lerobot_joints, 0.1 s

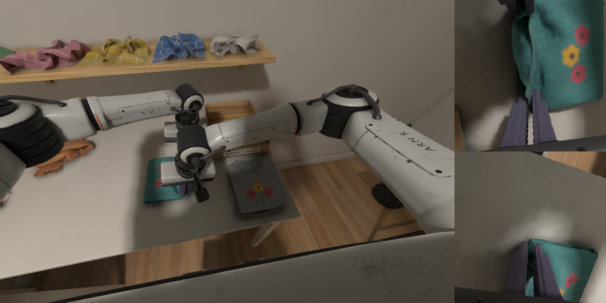R joints 82 10 -98 103 -106 68 89, 375 92 805, 9 27 -96, -13 96 25, 9. L joints 86 11 -100 73 -96 92 68, 510 98 804, -1 25 -97, -10 96 25, 7. Torso joints 313. Base. Head -9 51. Camera 145 -12 1276, 62 -10 -78, -15 -99 0
{"right_j1.pos": 82.3, "right_j2.pos": 9.8, "right_j3.pos": -97.8, "right_j4.pos": 102.8, "right_j5.pos": -105.9, "right_j6.pos": 68.0, "right_j7.pos": 89.2, "right_grip.pos": 7, "left_j1.pos": 86.4, "left_j2.pos": 11.2, "left_j3.pos": -100.3, "left_j4.pos": 72.5, "left_j5.pos": -96.2, "left_j6.pos": 91.8, "left_j7.pos": 67.8, "left_grip.pos": 6, "t1.pos": 312.7, "forward.pos": 0.0, "left.pos": 0.0, "turn_left.pos": 0.0, "pan.pos": -8.8, "tilt.pos": 50.8}

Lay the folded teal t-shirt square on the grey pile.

{"right_j1.pos": 83.6, "right_j2.pos": 7.2, "right_j3.pos": -97.2, "right_j4.pos": 102.3, "right_j5.pos": -104.6, "right_j6.pos": 70.2, "right_j7.pos": 89.9, "right_grip.pos": 4, "left_j1.pos": 87.3, "left_j2.pos": 14.9, "left_j3.pos": -99.6, "left_j4.pos": 77.2, "left_j5.pos": -95.8, "left_j6.pos": 91.9, "left_j7.pos": 69.9, "left_grip.pos": 4, "t1.pos": 312.8, "forward.pos": 0.0, "left.pos": -0.1, "turn_left.pos": 0.0, "pan.pos": -8.8, "tilt.pos": 50.8}
